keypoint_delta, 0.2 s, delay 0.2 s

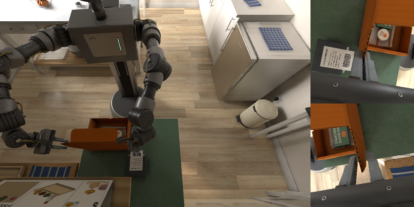R -477 763 147, 47 88 3, 3 1 -100, 22. L -141 763 155, -47 88 1, 1 -1 100, 2. Base. Camera 994, 0 89 46, 100 0 0

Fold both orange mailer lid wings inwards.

R501500500499500492499499508 L500500500500499505500499496 B500500500
